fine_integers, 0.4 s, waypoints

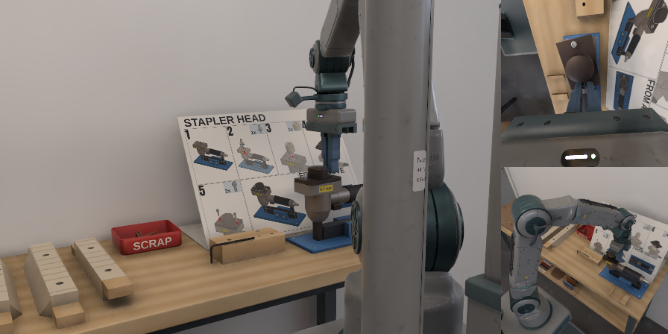R 471 -202 160, -1 0 -100, 100 0 -1, 7. Camera -392 457 355, 87 -47 -18, -48 -88 -3
47078,-20171,16020,-22141,-22184,111,701

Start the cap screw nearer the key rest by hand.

46802,-20186,15745,-22123,-22188,124,34
